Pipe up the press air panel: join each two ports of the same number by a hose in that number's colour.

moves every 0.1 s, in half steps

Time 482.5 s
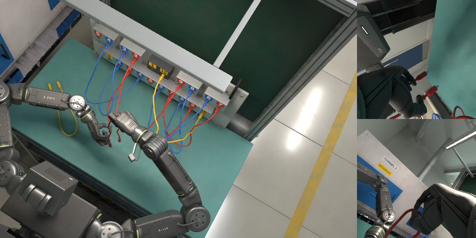C567 R487822371442568545450427546000t514531591i516545591m505538553r492536547l482535543e565842289 L486882375592539493514483597014t514479590i514442591m505463562r492466556l482467550e379839396

L549518489497500497500
L545508491
L539502491
L525500495
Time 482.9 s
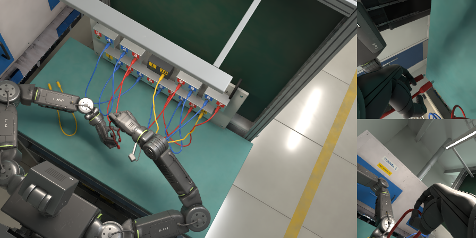C567 R487822371442568545450427546000t514531591i516545591m505538553r492536547l482535543e565842289 L494884374592538493514484598014t514479590i514442591m505463562r492466556l482467550e387842398

hold
hold
L498498499
hold
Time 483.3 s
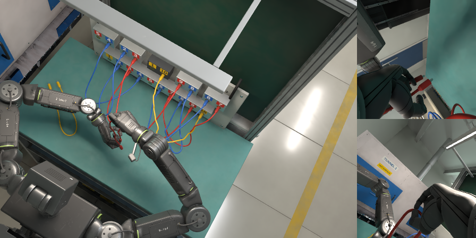C567 R487822371442568545450427546000t514531591i516545591m505538553r492536547l482535543e565842289 L495885374592538493514484598014t514479590i514442591m505463562r492466556l482467550e388842398

hold
Lt500496500i500504500
Li500505500
Lt500496500
